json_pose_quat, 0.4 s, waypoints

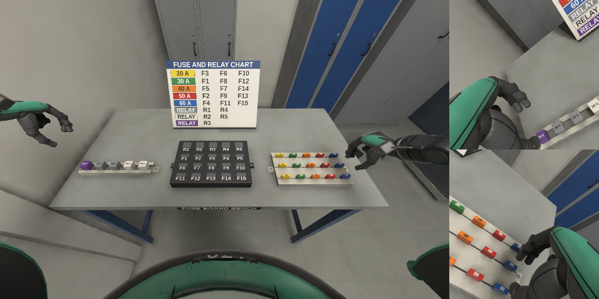R 406 -443 115, 1 1 -100, 100 0 1, 34, tips 15 21 124, 24 68 126, 6 71 125, -10 40 67, -21 39 59. L 415 481 227, -1 0 -100, -100 -1 1, 44, tips 15 -17 124, 24 -75 126, 7 -76 125, -10 -40 66, -22 -39 59. Base. Head 0 49. Camera 90 0 554, 64 0 -77, 0 -100 0
{"right": {"position": [0.406, -0.443, 0.115], "rotation": [0.000, -0.708, -0.707, -0.005], "gripper": 0.034, "thumb": [0.015, 0.021, 0.124], "index": [0.024, 0.068, 0.126], "middle": [0.006, 0.071, 0.125], "ring": [-0.010, 0.040, 0.067], "little": [-0.021, 0.039, 0.059]}, "left": {"position": [0.415, 0.481, 0.227], "rotation": [0.003, 0.709, -0.705, -0.004], "gripper": 0.044, "thumb": [0.015, -0.017, 0.124], "index": [0.024, -0.075, 0.126], "middle": [0.007, -0.076, 0.125], "ring": [-0.010, -0.040, 0.066], "little": [-0.022, -0.039, 0.059]}, "base": [0.000, 0.000, 0.000], "head": [0.001, 0.852]}

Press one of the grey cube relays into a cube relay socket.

{"right": {"position": [0.406, -0.443, 0.109], "gripper": 0.020, "thumb": [0.015, 0.030, 0.124], "index": [0.024, 0.063, 0.126], "middle": [0.006, 0.064, 0.126], "ring": [-0.010, 0.040, 0.066], "little": [-0.021, 0.039, 0.060]}, "left": {"position": [0.443, 0.497, 0.135], "rotation": [0.004, 0.709, -0.705, -0.005], "gripper": 0.038, "thumb": [0.015, -0.020, 0.124], "index": [0.024, -0.072, 0.125], "middle": [0.006, -0.073, 0.125], "ring": [-0.010, -0.040, 0.065]}}
